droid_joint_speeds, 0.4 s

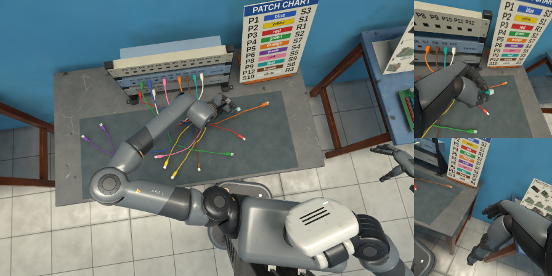R joints -53 50 53 138 97 -70 -3, 310 -419 224, -7 29 -95, 98 18 -2, 96, tips 17 -13 122, 29 106 123, 6 107 125, -18 107 121. L joints 70 108 -79 128 -79 37 -102, 457 176 270, -3 -71 -70, -83 -37 41, 5, tips 17 -36 124, 25 -58 124, 6 -59 125, -14 -43 57. Torso joints 677. Base. Camera 129 238 1196, 21 3 -98, 11 -99 0

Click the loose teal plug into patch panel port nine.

[0.00, 0.00, 0.00, 0.01, 0.00, 0.00, 0.01, 0.00, 0.000, 0.000, 0.000, 0.000, 0.000, 0.000, 0.000, 0.000, 0.000, 0.000, 0.000, 0.000, 0.00, 0.01, 0.00, 0.00, 0.01, -0.01, -0.02, 1.00, 0.000, 0.000, 0.000, 0.000, 0.000, 0.000, 0.000, 0.000, 0.000, 0.000, 0.000, 0.000, 0.000, 0.000, 0.000, 0.069]
